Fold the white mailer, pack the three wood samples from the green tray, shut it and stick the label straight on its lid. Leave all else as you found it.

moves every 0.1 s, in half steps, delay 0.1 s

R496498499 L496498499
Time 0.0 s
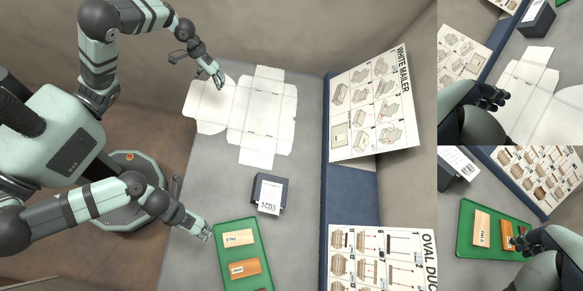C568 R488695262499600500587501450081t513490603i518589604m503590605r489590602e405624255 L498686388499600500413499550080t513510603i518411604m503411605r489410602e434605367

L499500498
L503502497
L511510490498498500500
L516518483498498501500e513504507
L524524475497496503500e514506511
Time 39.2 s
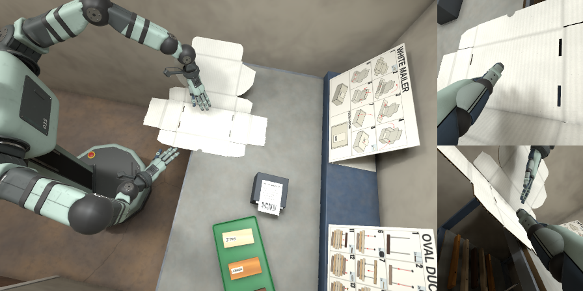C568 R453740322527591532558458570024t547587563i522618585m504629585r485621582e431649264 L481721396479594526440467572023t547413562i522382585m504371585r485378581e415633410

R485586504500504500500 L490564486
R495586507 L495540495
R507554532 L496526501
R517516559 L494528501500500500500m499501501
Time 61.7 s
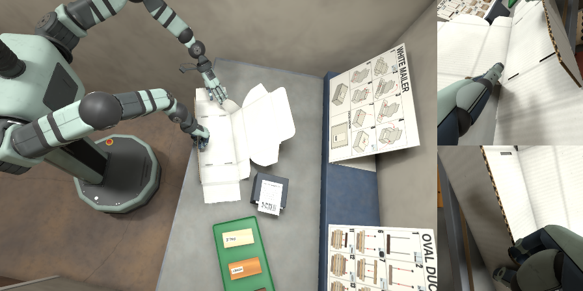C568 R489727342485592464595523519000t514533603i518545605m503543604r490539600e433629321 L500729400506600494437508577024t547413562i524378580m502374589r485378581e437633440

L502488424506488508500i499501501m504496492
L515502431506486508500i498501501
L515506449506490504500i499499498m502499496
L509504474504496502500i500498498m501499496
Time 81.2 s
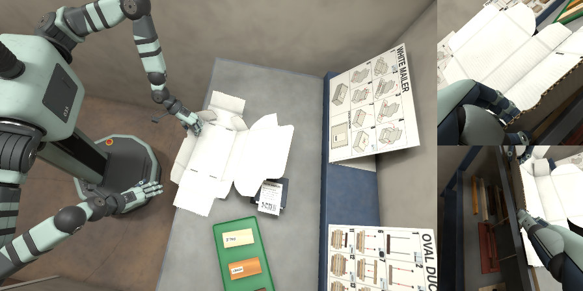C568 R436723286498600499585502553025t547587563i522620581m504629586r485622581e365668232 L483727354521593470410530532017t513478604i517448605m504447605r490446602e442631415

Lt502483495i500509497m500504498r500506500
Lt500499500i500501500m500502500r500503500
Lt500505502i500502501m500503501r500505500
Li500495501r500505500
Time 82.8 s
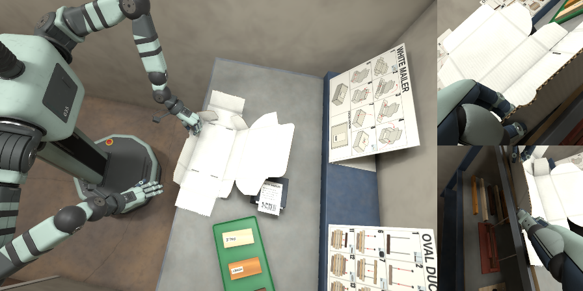C568 R436723286498600499585502553025t547587563i522620581m504629586r485622581e365668232 L485727354513596474409522534000t514467603i517457602m506456604r489457602e441629414

L520494495512498537500t503474486r502504498
L518496495514498539500
R506506504 L520496497512500531500
R526522505500502500500 L522498495505500518500
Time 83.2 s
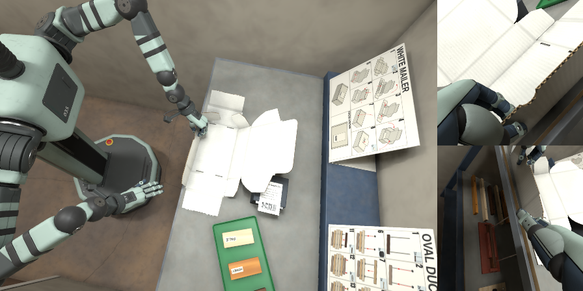C568 R436723286498600499585502553025t547587563i522620581m504629586r485622581e366667231 L489726352488598483406494534000t514467603i517457602m507456604r490457602e441627409

R540536508500504500500e580362502 L524502497
R545534524498506500500e609374520 L516508499
R543528552e626420538 L506512502
R536516568e616448544 L498510502
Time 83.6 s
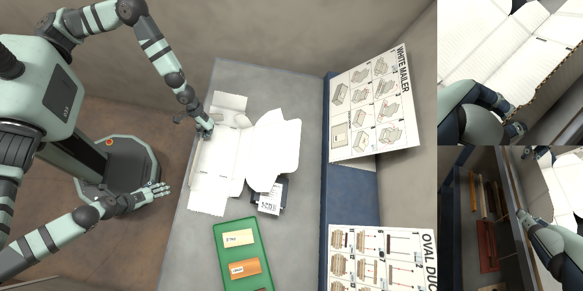C568 R444730289497600498586503550025t547587563i522620581m504629586r485622581e386642235 L492726351483597483407489534000t514467603i517457602m506456604r490458602e442630407

R535508562504498500500e594470545 L498510502502500500500
R555496523506490502500
R575486484508482506500
R577482476510478507500
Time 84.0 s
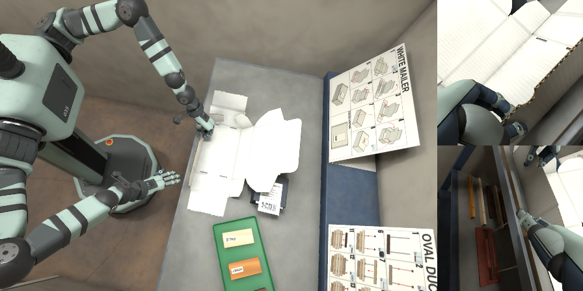C568 R454731297496600500584503554025t547587563i522620581m504629586r485622581e400637242 L493726351483597484407490534000t514467603i517457602m506456604r490458601e442630407

R570482488510478509500
R562486507508480510500r499500500 L496510504m498511495
R557490519507480510500
R547494526507478510500r499502497
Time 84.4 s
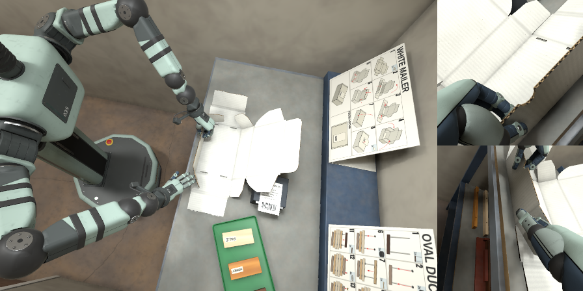C568 R468728296489599506575504566024t547587563i522620581m504628587r485622582e410635248 L493726351484597484406490534000t514467603i517457602m504457604r490458601e442630407

R537496528507478510500r500501498 Lm501507496
R530496537505478510500i501501500m500502497
R522496541505480510500m501502497
R510496536502486508500i504504496m501501499r500501498
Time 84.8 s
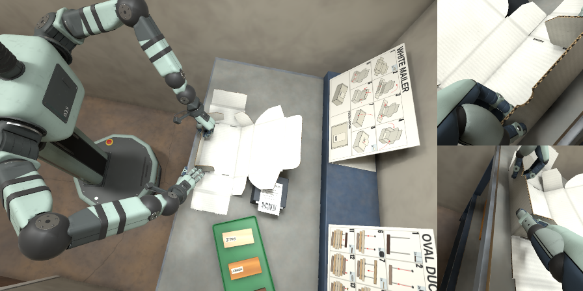C568 R476727300481598508564506577023t547587563i516617586m503629586r485621583e419637256 L493726352484597484406490534000t513467603i516457602m502457604r490458601e442630407

R494498506i505504496
R472488467i505504495
R453478436i506502498 L496508498
R440474423i506500500 L496502498
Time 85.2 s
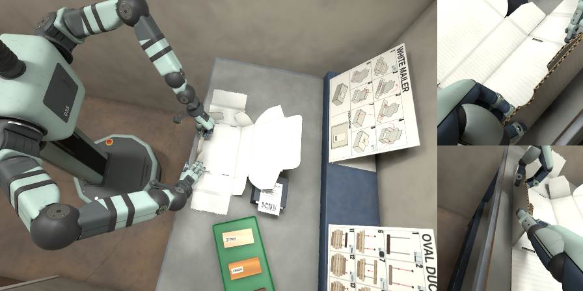C568 R474725299478597508560507579027t547587563i519624577m504629585r485620584e415634253 L493726352484597484406490534000t513467603i516457602m502457604r490459601e441630407

R436474425i506499501e429488447 L492498500
R431474435i501499501 L471498514
R425474448500500498500i498499501 L447498531t502474487i500510496m502509496
R434482453501502490500 L434498539
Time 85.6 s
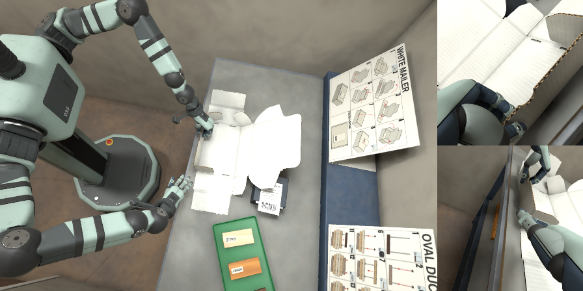C568 R460720284478597508560506580025t547587563i525621581m504629585r485620584e398632242 L489726353483597484407490534000t513466603i516456602m502456604r490458601e440627410

R460492458503504480500 L434500541t502475487i501511495m501510495
R500508464505504474500i500501499 L438500537m500511493
R537520470504506470500i500502498 L446502533
R555526475504506468500i500501498 L469500522i498509496m502509495
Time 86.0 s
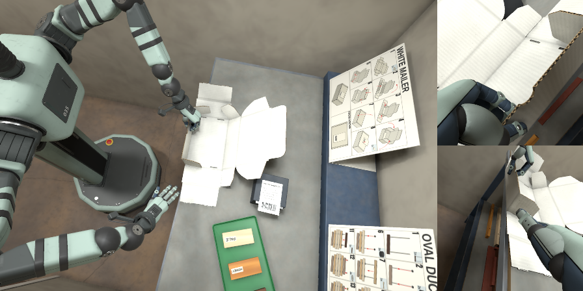C568 R456720276494599512562495578025t547587563i523620583m504629585r485620584e386638236 L476726361484597484406490534000t514466603i520456603m502457604r490459601e438622417

R553524479504506468500i500502498 L489500511
R531512488503504480500i500500499
R508502498502502492500
Ri500499501 Li499510495m498511494r500502499
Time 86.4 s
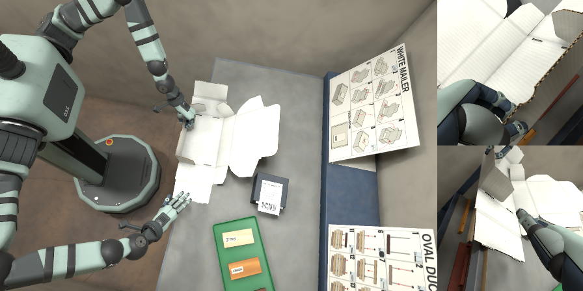C568 R466724272511598514563482575025t547587563i523621581m504629585r485620584e387643235 L474726363483597484406490534000t515466603i518456603m506456605r490459601e437621418

hold
R498498502
Lt499474486i498508496m497512493
R491498512 L491500512
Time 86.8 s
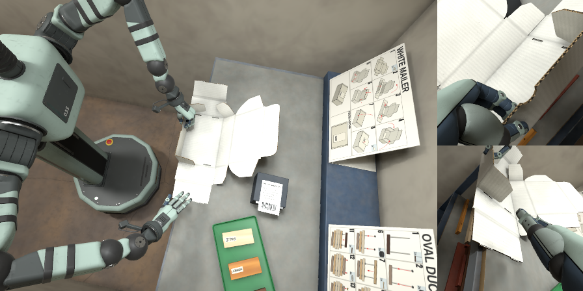C568 R465724273512598514563481575025t547587563i523620582m504629585r485620584e387643235 L474726363483597484406489534000t515467603i520456603m507456605r490459601e437621418

R478498531 L480500531e496500530
R470498546 L470500548i498510495m501510494
R466498550 L467500552
R474498537 L474500537
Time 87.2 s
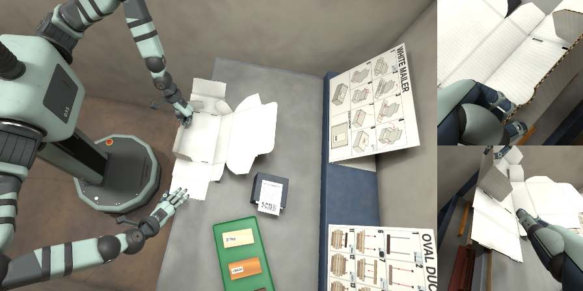C568 R461724279512598514563481575025t547587563i523620582m504629585r485620584e384643234 L470726369483597484406490534000t514466603i518456603m503456604r490458601e435620425

R487498517 L487500517
hold
hold
hold
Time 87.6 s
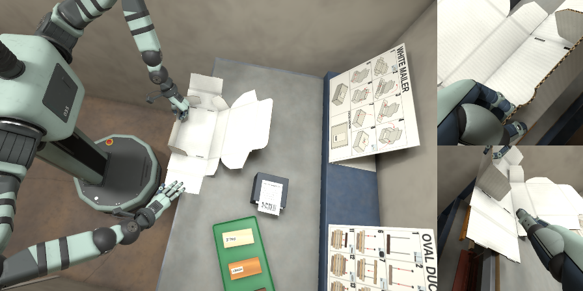C568 R459724282512598514563481575025t547587563i523620582m504629585r485620584e384644234 L467726372483597484406490534000t514466603i517456603m504456604r490458601e435620427

L498500502
R496498504
R498498506 L498502504
hold
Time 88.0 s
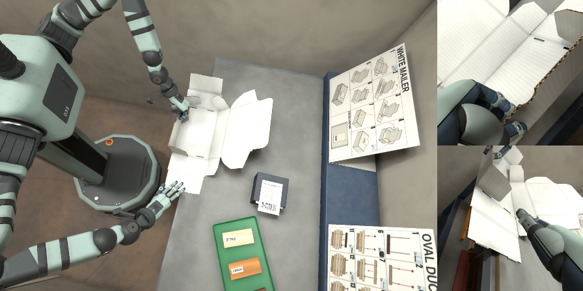C568 R459724282512598514563481575025t547587563i523620582m504629585r485620584e384644234 L467726372483597484407489534000t514466603i517456603m504456604r490458601e435620427

R498498504
hold
hold
hold
Re496512496
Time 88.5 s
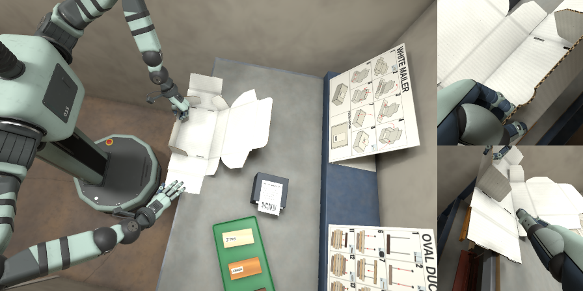C568 R459724283512598514563481575025t547587563i523620582m504629585r485620584e384643234 L467726372483597484407489534000t514466603i517456603m504456604r490458601e435620427

hold
Re492518494
R522504503500498500500
R558516507500494500500
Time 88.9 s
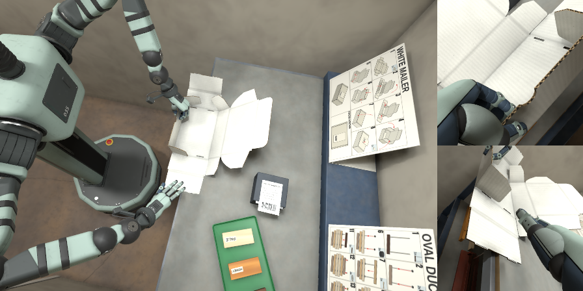C568 R461724283512598515563481576025t547587563i523620582m504629585r485620584e384646234 L467726372483597484406490534000t514466603i517456603m504456604r490458601e435620427

R589524513500490500500
R597530517500488500500
R595528515500488500500 Lt500475486i499511495r500502499
R591526513500490498500 L498500502
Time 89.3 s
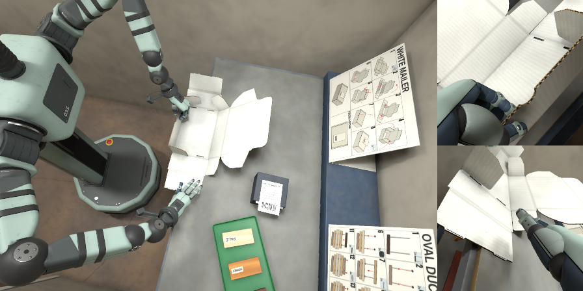C568 R480730285510598515556482581025t547587563i523620582m504629585r485620584e407645244 L468726372483597484407489534000t514466603i517456603m504456604r490458601e435620427

R577536524500492498500
R558552539500494498500
R541544554
R527516563
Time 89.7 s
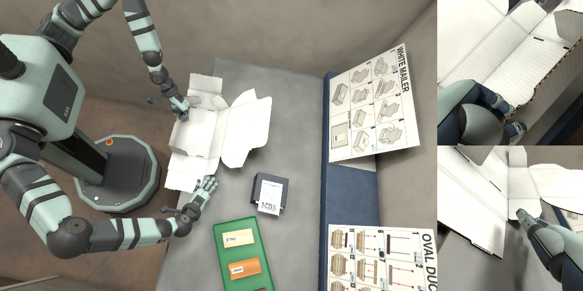C568 R493740292509598516553481583025t547587563i522620582m504629585r485620584e421654255 L468726372483597484406489534000t513466603i516456603m504456604r490458601e435620427

R499488552498504500500e508494510 Li501512494r500501500
R455472528494510502500
R427466520492512504500 Li500511494r500502499
R421464530490512507500 Li498510495
